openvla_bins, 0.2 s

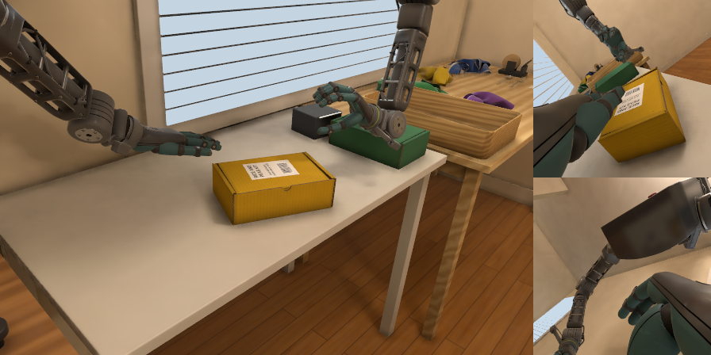R 128 -139 1006, -91 33 -24, -8 -72 -68, 62, tips 15 8 124, 21 85 126, 4 85 125, -13 86 122. L -177 -1 917, 19 78 60, -74 51 -43, 29, tips 55 -104 74, 27 -143 97, 5 -153 101, -18 -144 97. Base. Camera 1271, 4 -89 -46

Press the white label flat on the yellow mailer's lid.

done
